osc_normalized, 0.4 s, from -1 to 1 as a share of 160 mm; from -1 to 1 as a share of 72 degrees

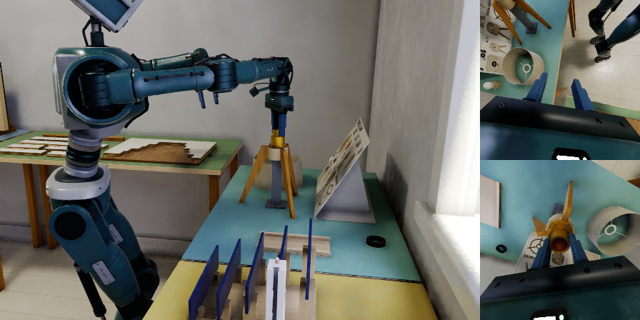R 584 -15 262, 1 1 -100, -22 97 0, 34. L 409 370 305, 9 -53 -84, -86 39 -34, 48. Base. Camera 171 -1374 553, 20 94 -27, 98 -20 1

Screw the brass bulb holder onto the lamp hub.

[0.006, 0.000, 0.000, 0.001, 0.002, -0.629, 0.54, 0.000, 0.000, 0.000, 0.000, 0.000, 0.000, 0.13, 0.000, 0.000, 0.000]
